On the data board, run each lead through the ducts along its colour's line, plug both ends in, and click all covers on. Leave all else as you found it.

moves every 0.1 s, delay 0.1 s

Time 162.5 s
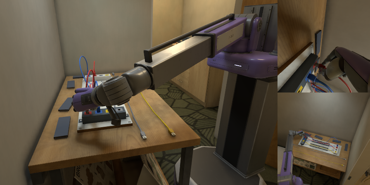C521 R449570403487548587402506481000t516540621i516561622m507532569r492529563l483531556e501536384

Rl501500501
R501501501
Rt503520490i503481494
Rt504524488i504477492
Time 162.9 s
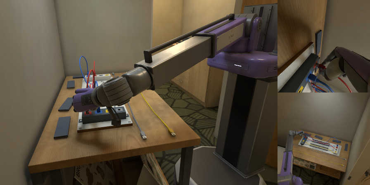C521 R449571403487548587402506481000t515539622i516561622m507532569r492529563l483531556e501536384

R500501501t505527486i505473490m500500501
R500502501t505529484i506469488
Rt506532481i507466485
Rt507534479i507465483
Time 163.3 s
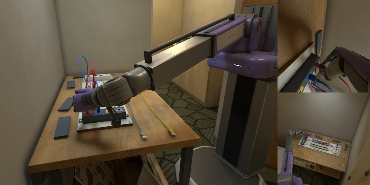C521 R449571403486548587402506482000t515540621i516561622m507532570r492529563l483531556e501537384

hold
hold
hold
hold
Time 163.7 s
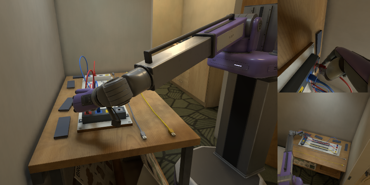C521 R449571403486548587402506482000t515540621i516562622m507532570r492529563l483531556e501537384

R500501501
hold
hold
hold
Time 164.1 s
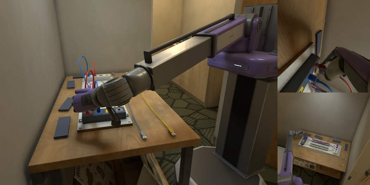C521 R449571403486548587402506482000t515540621i516562622m507532570r492529563l483531556e501537384

hold
R501500501
hold
hold
R500499502
